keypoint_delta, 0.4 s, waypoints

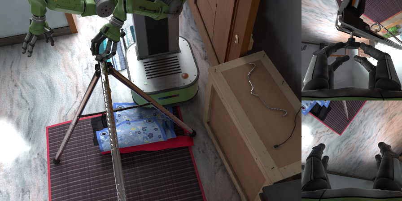R -626 1254 1152, -27 92 -27, -51 -38 -77, 126, tips 18 -74 147, 18 74 147, -18 74 147, -18 -74 147. L -302 1162 1004, -54 64 -55, 70 -3 -72, 36, tips 18 25 146, 18 -27 147, -18 -13 143, -18 13 143. Camera 2064, -5 84 55, 100 6 0

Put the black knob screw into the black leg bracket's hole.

L500505499490500511511500490t500491498i500514496m500500501r500500501
